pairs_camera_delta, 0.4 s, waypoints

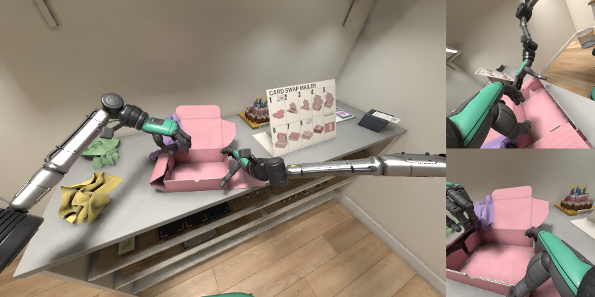R -7 73 562, -72 48 51, 1 -72 69, 96, tips 16 -28 113, 21 122 113, 8 125 113, -13 124 111, -28 115 94. L -155 7 520, 27 71 65, -96 23 15, 41, tips 15 -19 124, 24 -75 126, 6 -75 125, -10 -40 66, -22 -39 59. Base. Head -6 33. Camera 489, 1 -75 -66

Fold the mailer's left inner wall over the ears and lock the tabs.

R: position x=+0 y=+5 z=+3 rotation rx=-0.9 ry=-0.1 rz=+0.2 thumb thumb_x=-1 thumb_y=+1 thumb_z=+0 index index_x=+0 index_y=-1 index_z=+0 middle middle_x=-4 middle_y=-2 middle_z=+1 ring ring_x=+1 ring_y=-4 ring_z=+2 little little_x=+0 little_y=+1 little_z=-1 | L: position x=-26 y=-12 z=-5 rotation rx=+0.1 ry=+10.4 rz=-8.7 grip=+1 thumb thumb_x=+0 thumb_y=+0 thumb_z=+0 index index_x=+0 index_y=+0 index_z=+0 ring ring_x=+0 ring_y=+1 ring_z=+0 little little_x=+0 little_y=+1 little_z=+0 | base forward=+0 left=+0 turn_left=+0.0 | head pan=+0.1 tilt=+0.0
